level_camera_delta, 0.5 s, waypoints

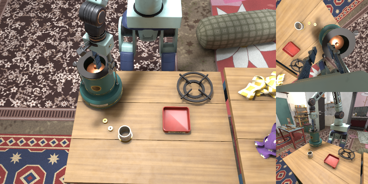R -161 843 633, 0 100 -1, -89 0 46, 47. Base. Camera 1134, -2 86 52, 100 3 0

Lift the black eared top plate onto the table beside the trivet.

R498512522501505500500 B500500500
